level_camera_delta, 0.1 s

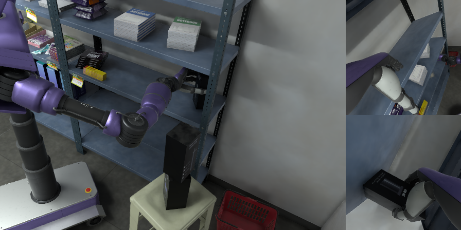R 274 980 1498, 97 22 12, -13 0 99, 104, tips 28 17 218, 37 147 220, 7 147 219, -22 147 213, -49 155 191. L -375 368 1598, 0 100 0, -88 0 -48, 168, tips 26 19 216, 37 -182 218, 7 -183 219, -22 -184 213, -49 -181 180. Camera 1141, 5 64 77, 100 -8 0

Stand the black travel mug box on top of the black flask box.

R482481483500500500485t498516499i500492500m500496500r500498500l501500500 L499500499500500500500
